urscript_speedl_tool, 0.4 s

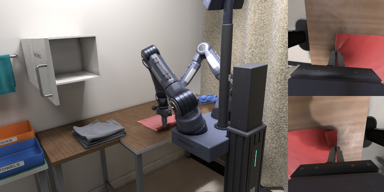R 236 627 1490, 4 100 -4, 58 -5 -81, 5. L 106 626 1395, 2 100 -5, -58 5 81, 5. Base. Camera 665, -2 28 96, 100 6 0

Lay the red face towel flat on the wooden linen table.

speedl(in_tool([0.000, -0.002, -0.024, -0.57, 0.00, 0.00]), a=5) # right
rq_move(242) # right
speedl(in_tool([0.000, 0.005, -0.026, 0.58, -0.01, -0.01]), a=5) # left
rq_move(250) # left
set_base([0.000, 0.000, 0.000])
